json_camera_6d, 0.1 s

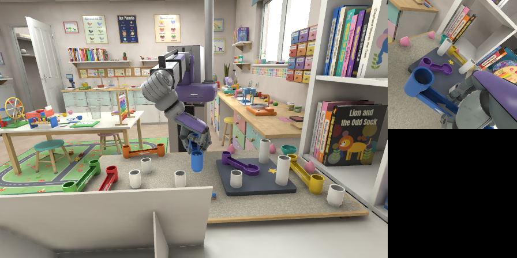R 7 67 643, 1 95 30, 100 -3 5, 20, tips 16 29 122, 24 64 123, 6 64 123, -8 28 64, -17 31 57. Base. Camera 415, -2 -95 -30
{"arm": {"position": [0.007, 0.067, 0.643], "rotation": [-0.054, -0.300, 0.952, 0.998, -0.029, 0.047], "gripper": 0.020, "thumb": [0.016, 0.029, 0.122], "index": [0.024, 0.064, 0.123], "middle": [0.006, 0.064, 0.123], "ring": [-0.008, 0.028, 0.064], "little": [-0.017, 0.031, 0.057]}, "base": [0.000, 0.000, 0.000]}

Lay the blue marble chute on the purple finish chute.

{"arm": {"position": [0.056, 0.059, 0.658], "rotation": [-0.054, -0.300, 0.952, 0.998, -0.035, 0.046], "gripper": 0.005, "thumb": [0.018, 0.044, 0.117], "index": [0.023, 0.056, 0.121], "middle": [0.006, 0.056, 0.120], "ring": [-0.009, 0.029, 0.063], "little": [-0.017, 0.031, 0.057]}, "base": [0.000, 0.000, 0.000]}
